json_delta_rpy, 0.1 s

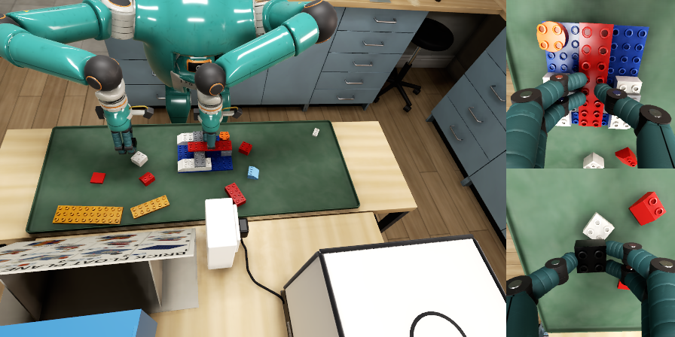R 482 -205 81, 0 1 -100, 100 0 0, 25, tips 0 -21 144, 12 21 146, -12 21 146. L 479 15 64, -2 0 -100, 100 -1 -2, 7, tips 0 12 145, 12 -12 146, -12 -12 146. Base. Camera 1027 -29 778, -52 18 -83, 15 98 12

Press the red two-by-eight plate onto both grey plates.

{"right": {"grip": 0.08}, "left": {"position": {"x": 1.2, "y": 1.4, "z": -1.0}, "grip": 0.00}}
